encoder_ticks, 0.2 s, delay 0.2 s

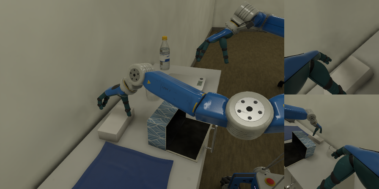R joints 43 82 -20 140 -106 74 -108, 462 -174 207, 5 29 -96, 100 3 6, 96, tips 15 -12 123, 21 104 125, 4 106 125. L joints 72 24 -41 46 41 -57 24, 825 101 90, 14 -1 -99, -98 13 -14, 96, tips 15 12 123, 22 -106 124, 4 -106 125. Torso joints 439. Camera 535 680 536, 25 -82 -52, -97 -25 -6
2540,2982,1820,3635,837,2892,815,96,15,-12,123,21,104,125,4,106,125,2868,2317,1584,2574,2518,1397,2321,96,15,12,123,22,-106,124,4,-106,125,439

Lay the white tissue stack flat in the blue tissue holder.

2545,2977,1816,3637,835,2896,819,96,15,-12,123,22,106,124,4,106,125,2867,2318,1584,2575,2518,1396,2321,96,15,12,123,22,-106,124,4,-106,125,439
